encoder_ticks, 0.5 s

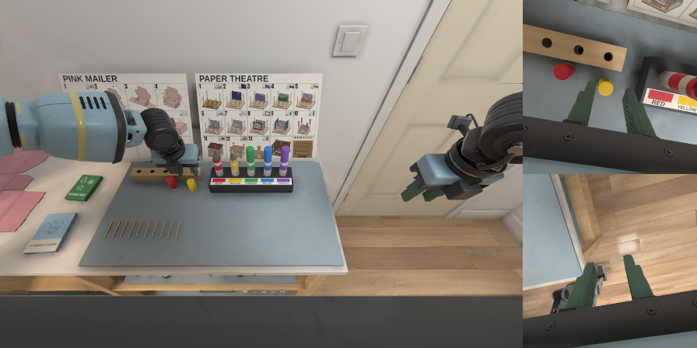R joints 95 73 -77 128 -99 88 -126, 397 -332 1017, 17 0 -99, 0 -100 0, 36. L joints 114 35 -123 90 84 -53 58, 566 225 895, 24 -1 -97, -1 -100 1, 36. Torso joints 479. Base. Head 0 50. Camera 139 0 1395, 64 0 -77, 0 -100 0
3131,2883,1174,3501,921,3050,613,36,3342,2442,651,3067,2998,1445,2713,36,479,0,0,2048,2048,2618

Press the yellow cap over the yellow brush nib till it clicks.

3131,2882,1173,3501,921,3050,613,36,3319,2441,646,3060,2971,1464,2725,36,479,0,0,2048,2048,2618
